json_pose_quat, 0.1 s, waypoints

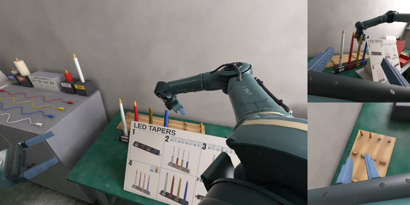R 440 -544 163, -23 -59 -78, -91 40 -4, 28. L 512 41 260, -5 -100 7, -100 5 -5, 110. Base. Head -39 34. Camera 98 -56 614, 64 -52 -56, -63 -78 0
{"right": {"position": [0.440, -0.544, 0.163], "rotation": [0.270, 0.509, -0.793, 0.197], "gripper": 0.028}, "left": {"position": [0.512, 0.041, 0.260], "rotation": [0.517, 0.457, -0.505, 0.518], "gripper": 0.110}, "base": [0.000, 0.000, 0.000], "head": [-0.684, 0.600]}

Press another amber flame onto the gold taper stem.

{"right": {"position": [0.396, -0.585, 0.118], "rotation": [0.325, 0.448, -0.813, 0.183]}, "left": {"position": [0.511, 0.041, 0.260]}, "base": [0.000, 0.000, 0.001], "head": [-0.674, 0.602]}
